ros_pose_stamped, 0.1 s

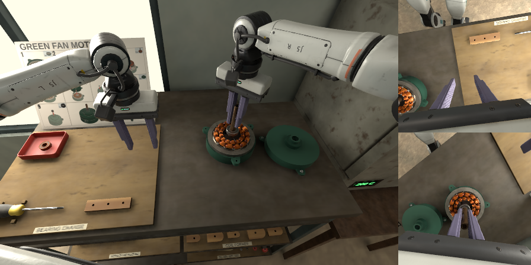R 567 -4 123, 0 0 -100, 44 90 0, 17. L 434 241 112, 0 0 -100, -28 96 0, 58. Base. Head 12 49. Camera 148 16 533, 64 14 -75, 21 -98 0
right_pose: {position: {x: 0.5672, y: -0.0039, z: 0.1234}, orientation: {x: -0.226, y: -0.974, z: 0.000, w: 0.001}}
right_gripper: {position: 0.0169}
left_pose: {position: {x: 0.4340, y: 0.2406, z: 0.1116}, orientation: {x: 0.143, y: -0.990, z: 0.001, w: 0.001}}
left_gripper: {position: 0.0580}
base: {forward: 0.0000, left: 0.0000, turn_left: 0.000}
head: {pan: 0.210, tilt: 0.851}

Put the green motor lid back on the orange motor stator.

right_pose: {position: {x: 0.5669, y: -0.0029, z: 0.1224}, orientation: {x: -0.221, y: -0.975, z: 0.000, w: 0.000}}
right_gripper: {position: 0.0000}
left_pose: {position: {x: 0.4332, y: 0.2406, z: 0.1121}, orientation: {x: 0.144, y: -0.990, z: 0.001, w: 0.000}}
